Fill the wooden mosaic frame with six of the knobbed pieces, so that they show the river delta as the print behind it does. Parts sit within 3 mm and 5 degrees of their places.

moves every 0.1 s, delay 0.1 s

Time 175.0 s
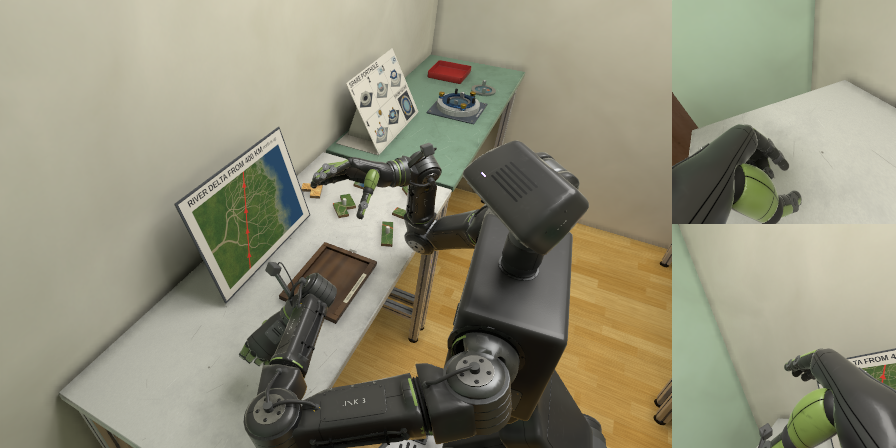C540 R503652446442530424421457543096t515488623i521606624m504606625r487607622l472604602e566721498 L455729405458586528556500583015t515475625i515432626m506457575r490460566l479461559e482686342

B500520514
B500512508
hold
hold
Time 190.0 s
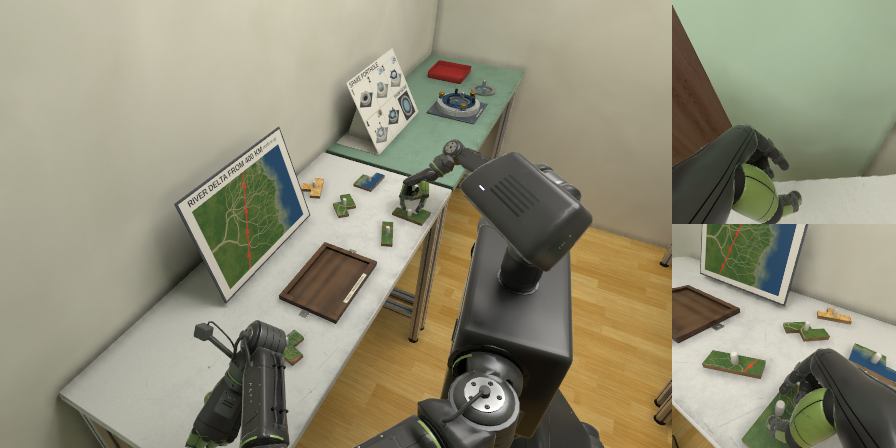C540 R565739551487587453403499524016t515525624i515568625m506543574r490540566l479539559e631693506 L439719355451587511521500598015t515475625i515432626m506457575r490460566l479461559e486675302

hold
hold
hold
R501501500t500505500i500496500
R500502501
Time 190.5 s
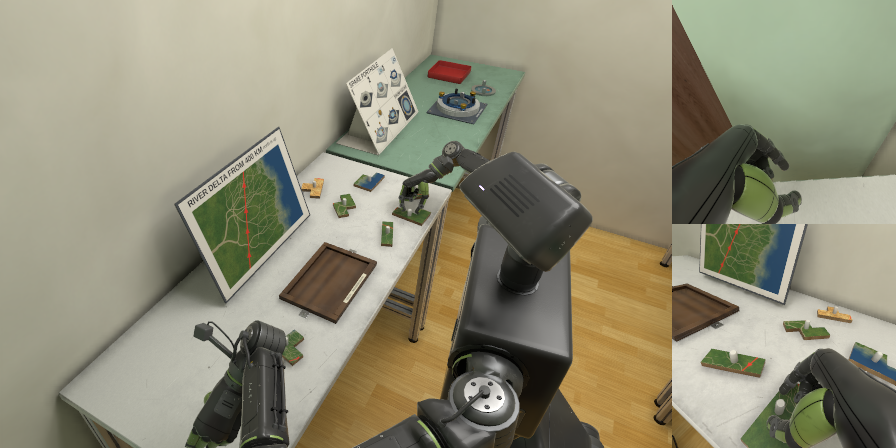C540 R565740551487587453403499524016t515525624i515568625m506543574r490540566l479539559e631694506 L439719355451587511521500598015t515475625i515432626m506457575r490460566l479461559e486675302

R500501500t500505500
Rt500504500i500496500
Rt500503500i500496500
Rt500503500i500496500
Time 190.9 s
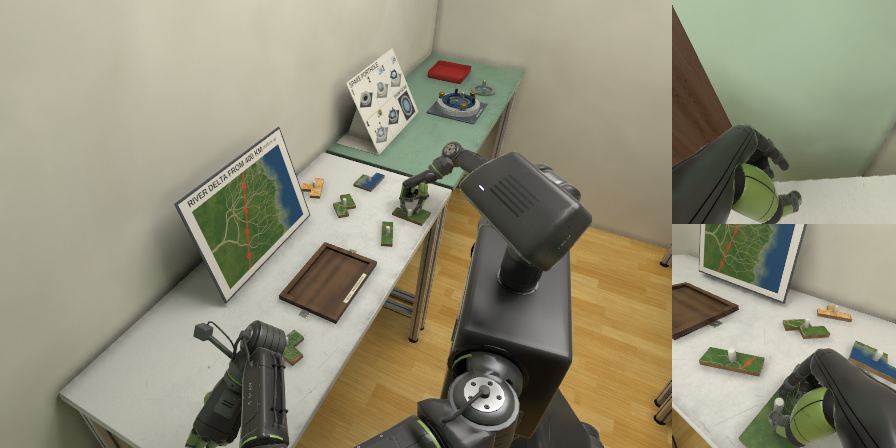C540 R565741552487587453403499524008t515531624i516564625m506543574r490540566l479539559e631694506 L439719355451587511521500598015t515475625i515432626m506457575r490460566l479461559e486675302

Rt500504500i500496500
Ri500496500
Rt500504500i500495500
Rt500501500i500498500
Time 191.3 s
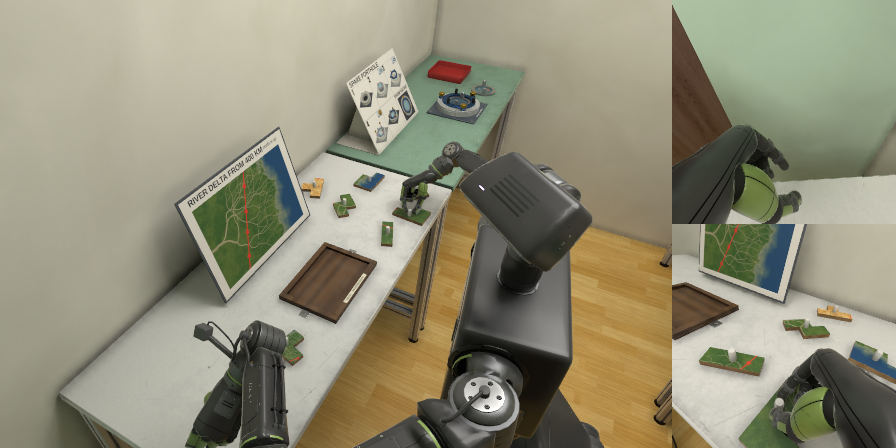C540 R565741552487587453403499524003t515534624i516560626m506543574r490540566l479539559e631694506 L439719355451587511521500598015t515475625i515432626m506457575r490460566l479461559e486675302

Rt500505498i501494498m500500499r500501499l500500499
Rt500507498i501493497m500500497r500500497l500500497
Rt501509497i502492497
Rt501509498i501493498m500500497r500500497e498505499
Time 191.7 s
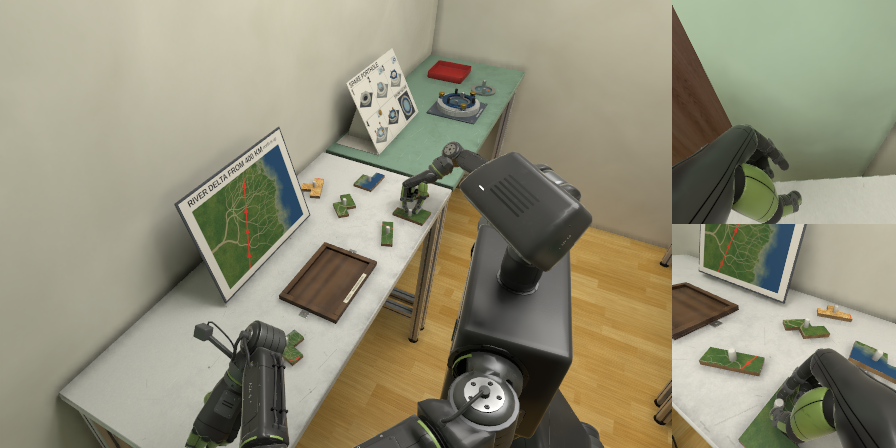C540 R565741552487587453403499524002t515534624i516558625m506543572r490540564l479540558e631694506 L439719355451587511521500598015t515475625i516432626m506457575r490460566l479461559e486675302

Rm500500497r500500497l501501498e495514497
Rt501508498m500500497l501501498e492520496
Ri501492498m500500497r500500497l501501498e490522495
R500498499m500500497l500500498e488521496
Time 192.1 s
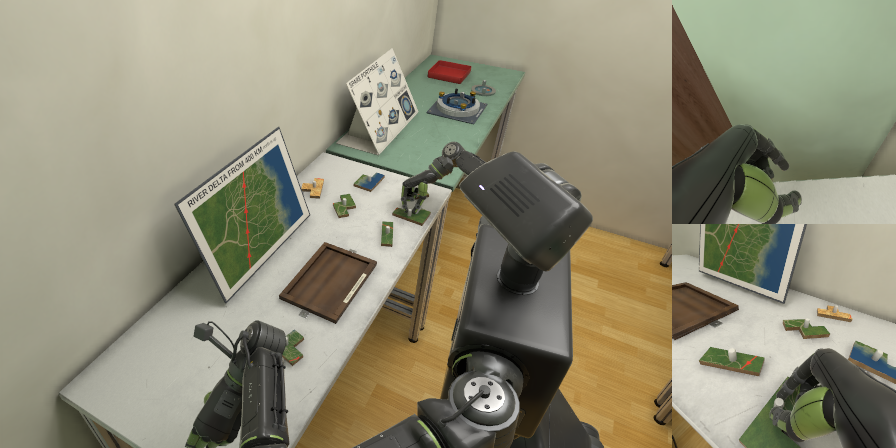C540 R565741552487587453403499524001t515535624i516559626m506544569r490540561l479540555e629699505 L439719355451587511521500598015t515475625i515432626m506457575r490460566l479461559e486675302

Re486520496
Rm500500497r500501498l500501498e485519496
R500498499e484518496
Re482517497
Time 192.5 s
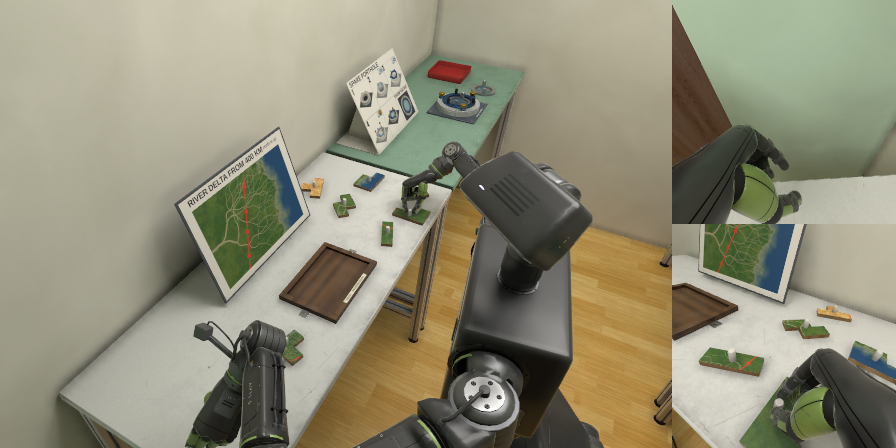C540 R565741552487587453403499525001t515535624i516558626m506544566r490540558l478541553e623707503 L439719355451587511521500598015t515475625i515432626m506457575r490460566l479461559e486675302

R500492499m500501499r500502499e486510499
R500483498
R497474494501502499500
R490467488500506500500
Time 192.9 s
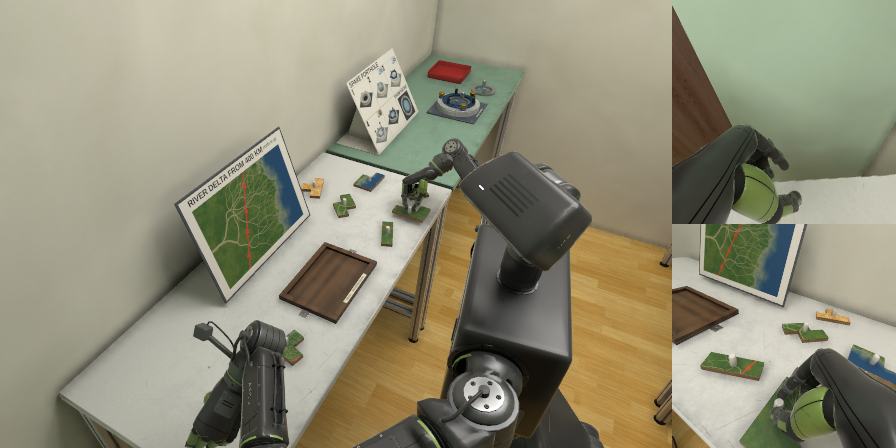C540 R564737552487587453403499525002t515535624i516559626m506545565r490542557l479542552e618712502 L439719355451587511521500598015t515475625i515432626m506457575r490460566l479461559e486675302

R482469479500510500500
R474476470500515501500
R469484465500518501500
R467490464499519501500
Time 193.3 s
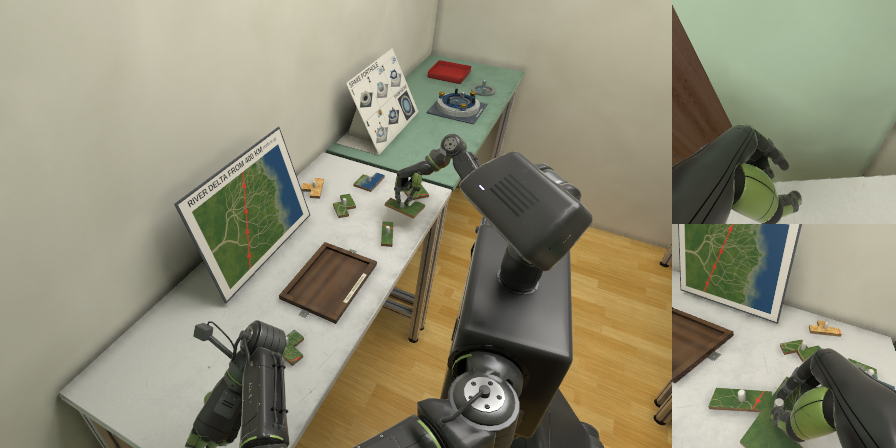C540 R555726542479588457409499542002t515535624i516559626m506545565r490542557l479542552e620716498 L439719355451587511521500598015t515475625i515432626m506457575r490460566l479461559e486675302

R467493464499519501500
R468494464499518501500
R467494463500518501500
R467495463500518501500
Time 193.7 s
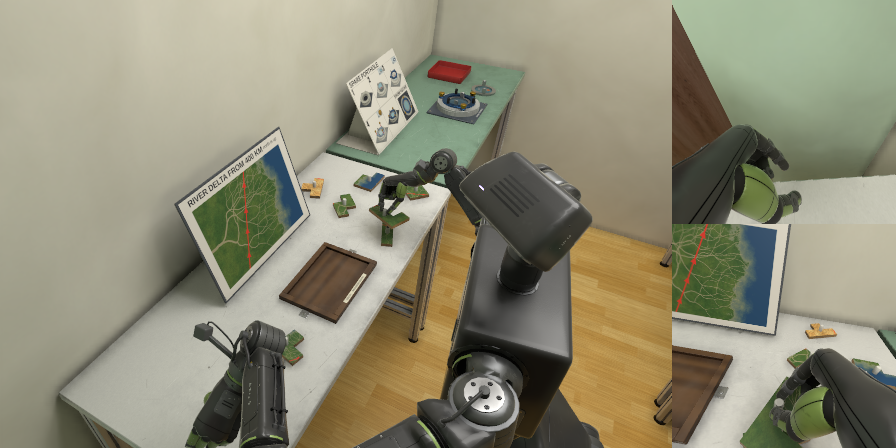C540 R540724528468588464424499565002t515535624i516559626m506545565r490542557l479542552e620725490 L439719355451587511521500598015t515475625i515432626m506457575r490460566l479461559e486675303

R467496464499518500500
R467497464499519500500
R467497464499519501500e473510498
R467498464499518501500e465510499
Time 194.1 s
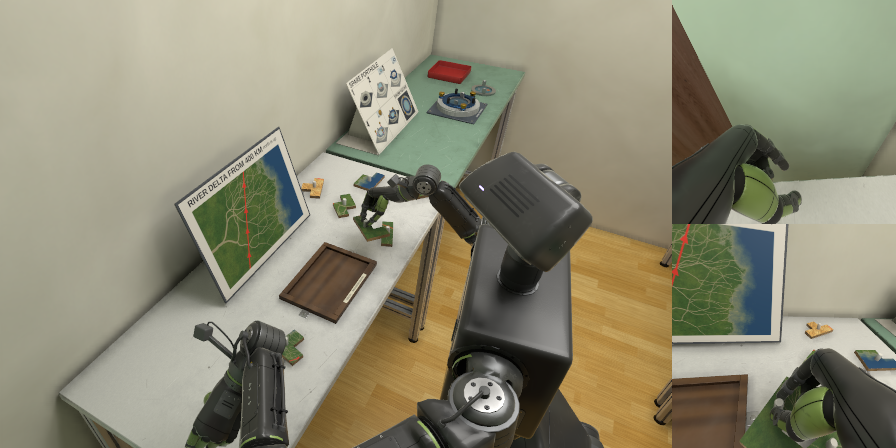C540 R525723513460588475445499584002t515535624i516559626m506545565r490542557l479542552e615730487 L439719355451587511521500598015t515475625i516432626m506457575r490460566l479461559e486675303

R467499464499518500500e458508499
R467500464500519500500
R467500464500519500500
R467501465500519500500
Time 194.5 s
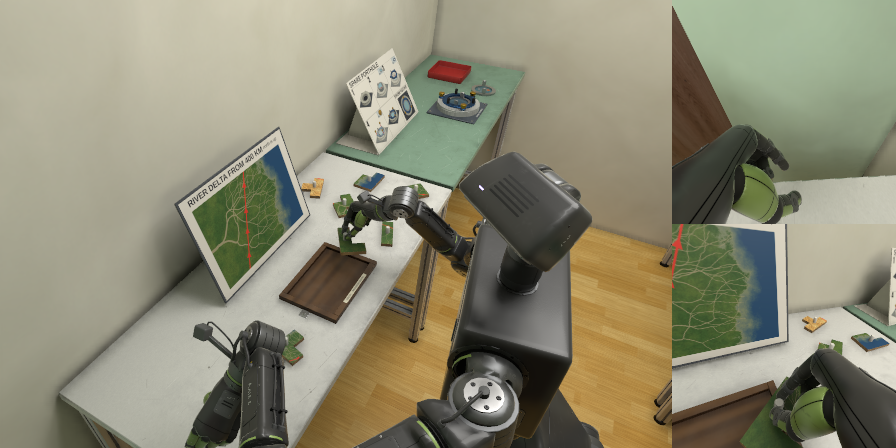C540 R510724499455588487471499596002t515535624i516558626m506545565r490542557l479542552e597734486 L439719355451587511521500598015t515475625i515432626m506457575r490460566l479461559e486675303

R470501469500516500500
R477501475500513500500
R481501480500511500500e462510462
R482502481500511500500e463513445
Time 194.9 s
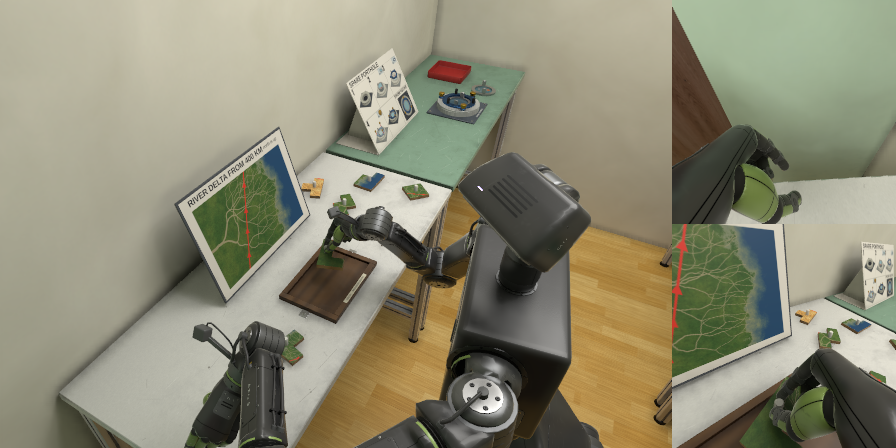C540 R498725487453588499494498600002t515535624i516559626m506545565r490542557l479542552e576736479 L439719355451587511521500598015t515475625i515432626m506457575r490460566l479461559e486675302

R478504476499512499500e464508441
R474506473500514499500e467501448
R476510475500512500500
R482512481500508501500
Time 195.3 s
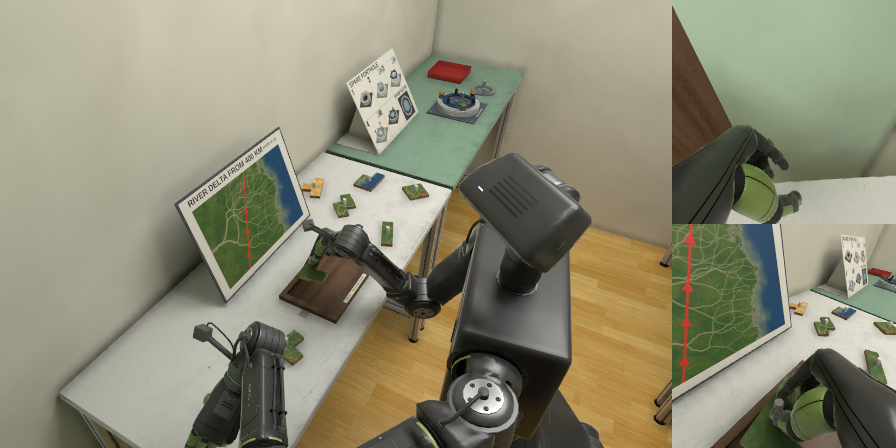C540 R488727477455589507512499599002t515535624i516558626m506545565r490542557l479542552e561739456 L439719355451587511521500598015t515475625i515432626m506457575r490460566l479461559e486675302

R490513489500504501500
R497512496
R501508500
hold
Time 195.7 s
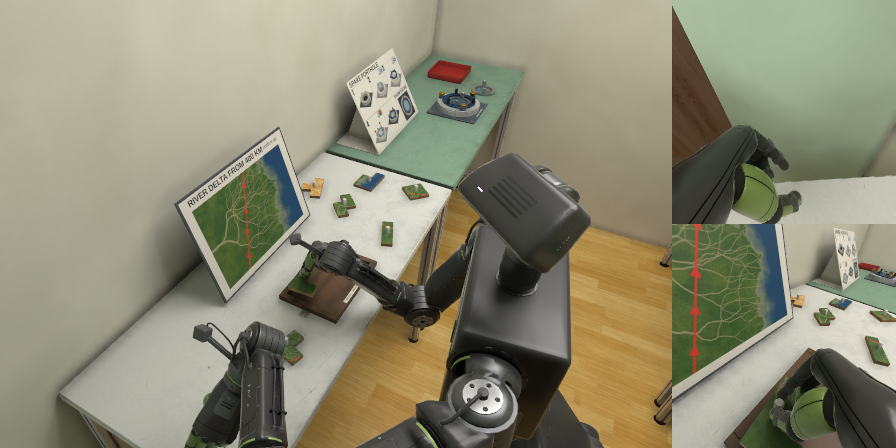C540 R484733473455589509518498598002t515535624i516559626m506545565r490542557l479542552e559740449 L439719355451587511521500598015t515475625i515432626m506457575r490460566l479461559e486675302

R501499500
hold
hold
R501499501
R501499502
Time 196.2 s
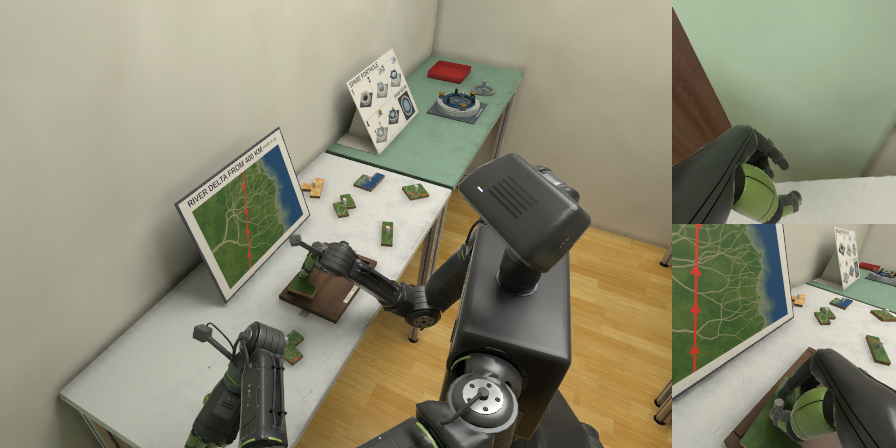C540 R484733472455589509517498598002t515535624i516559626m506545565r490542557l479542552e559740449 L439719355451587511521500598015t515475625i515432626m506457575r490460566l479461559e486675302

R501499503
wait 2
R502499501
hold
R502501501500501500500
